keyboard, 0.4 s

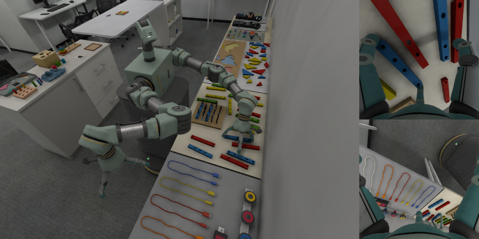R -275 641 292, 0 100 0, 36 0 93, 142, tips 0 -108 127, 96 55 129, -96 55 129. L 286 813 524, -8 93 -34, -22 -35 -91, 142, tips 0 81 146, 80 -41 141, -81 -42 141. Base. Camera 838, -4 75 66, 100 5 0

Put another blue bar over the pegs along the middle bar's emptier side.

L> r10 index -1 0 0
